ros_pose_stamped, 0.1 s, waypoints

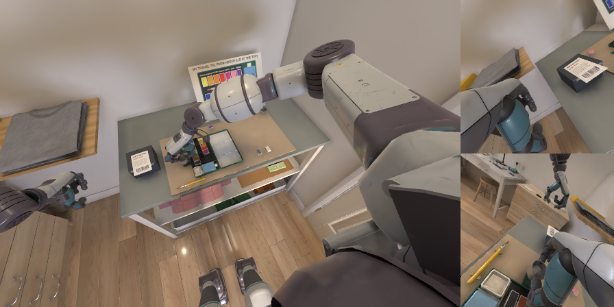R 568 64 56, 0 0 -100, -8 100 0, 20, tips 25 30 133, 25 86 135, 9 55 79. L 483 441 112, -1 0 -100, -100 -8 1, 17, tips 24 -32 133, 26 -84 135, 8 -54 93. Camera 99 -22 733, 53 -17 -83, -31 -95 0
right_pose: {position: {x: 0.5681, y: 0.0636, z: 0.0562}, orientation: {x: -0.041, y: 0.999, z: 0.000, w: 0.002}}
right_gripper: {position: 0.0204}
right_thumb: {thumb_x: 0.0246, thumb_y: 0.0299, thumb_z: 0.1329}
right_index: {index_x: 0.0252, index_y: 0.0861, index_z: 0.1348}
right_middle: {middle_x: 0.0089, middle_y: 0.0554, middle_z: 0.0793}
left_pose: {position: {x: 0.4826, y: 0.4406, z: 0.1122}, orientation: {x: 0.734, y: -0.679, z: -0.002, w: 0.002}}
left_gripper: {position: 0.0169}
left_thumb: {thumb_x: 0.0243, thumb_y: -0.0320, thumb_z: 0.1329}
left_index: {index_x: 0.0257, index_y: -0.0840, index_z: 0.1349}
left_middle: {middle_x: 0.0084, middle_y: -0.0544, middle_z: 0.0929}

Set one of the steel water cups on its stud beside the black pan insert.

right_pose: {position: {x: 0.5695, y: 0.0642, z: 0.0381}, orientation: {x: -0.041, y: 0.999, z: 0.000, w: 0.002}}
right_gripper: {position: 0.0056}
right_thumb: {thumb_x: 0.0250, thumb_y: 0.0354, thumb_z: 0.1312}
right_index: {index_x: 0.0262, index_y: 0.0791, index_z: 0.1328}
right_middle: {middle_x: 0.0090, middle_y: 0.0554, middle_z: 0.0792}
left_pose: {position: {x: 0.4832, y: 0.4406, z: 0.1118}, orientation: {x: 0.734, y: -0.679, z: 0.006, w: 0.004}}
left_gripper: {position: 0.0172}
left_thumb: {thumb_x: 0.0242, thumb_y: -0.0317, thumb_z: 0.1330}
left_index: {index_x: 0.0257, index_y: -0.0842, index_z: 0.1349}
left_middle: {middle_x: 0.0083, middle_y: -0.0544, middle_z: 0.0938}
